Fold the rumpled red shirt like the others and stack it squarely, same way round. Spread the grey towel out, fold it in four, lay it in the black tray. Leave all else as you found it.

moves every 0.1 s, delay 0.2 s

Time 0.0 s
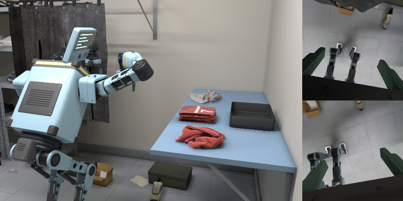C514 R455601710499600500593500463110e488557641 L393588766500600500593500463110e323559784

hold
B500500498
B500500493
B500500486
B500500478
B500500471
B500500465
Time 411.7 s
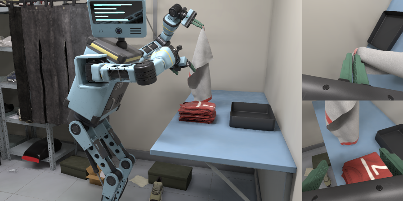C514 R552564674554558561582479447108e493551572 L584498721579549463445583493005e521526792

hold
hold
hold
hold
hold
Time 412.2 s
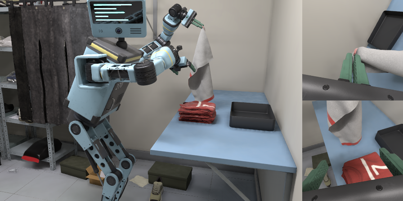C514 R552564674554558561582479447108e493551572 L584498721579549463445583493005e521526792

hold
hold
hold
hold
hold
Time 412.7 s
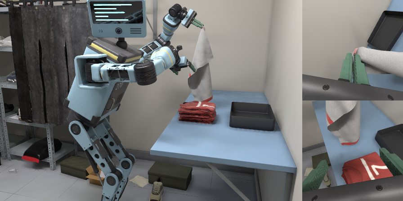C514 R552564674554558561582479447108e493551572 L584498721579549463445583493005e521526792

hold
hold
hold
hold
hold
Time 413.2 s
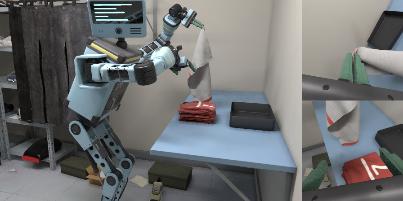C514 R552564674554558561582479447108e493551572 L584498721579549463445583493005e521526792

hold
hold
hold
hold
hold
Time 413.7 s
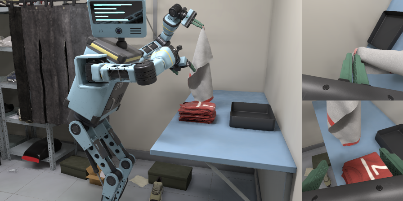C514 R552564674554558561582479447108e493551572 L584498721579549463445583493005e521526792

hold
hold
hold
hold
hold
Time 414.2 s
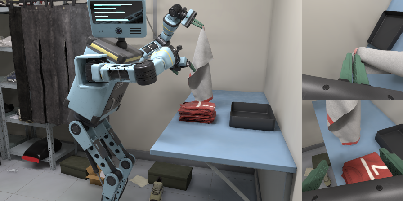C514 R552564674554558561582479447108e493551572 L584498721579549463445583493005e521526792

hold
hold
hold
hold
hold
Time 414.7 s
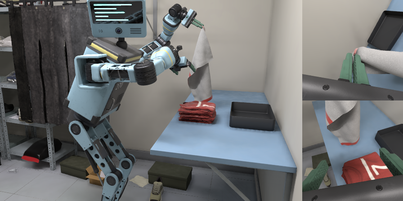C514 R552564674554558561582479447108e493551572 L584498721579549463445583493005e521526792

hold
hold
hold
hold
hold
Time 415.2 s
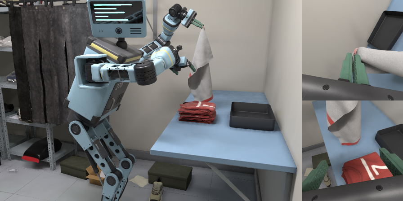C514 R552564674554558561582479447108e493551572 L584498721579549463445583493005e521526792

hold
hold
hold
hold
hold
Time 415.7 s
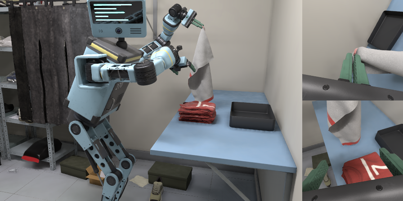C514 R552564674554558561582479447108e493551572 L584498721579549463445583493005e521526792

hold
hold
hold
hold
hold
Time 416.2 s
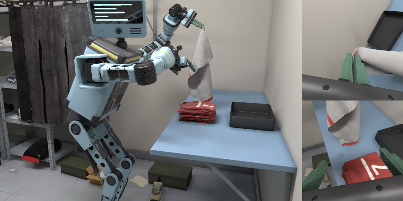C514 R552564674554558561582479447108e493551572 L584498721579549463445583493005e521526792

hold
hold
hold
hold
hold
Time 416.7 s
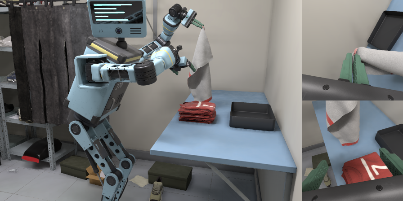C514 R552564674554558561582479447108e493551572 L584498721579549463445583493005e521526792

hold
hold
hold
hold
hold
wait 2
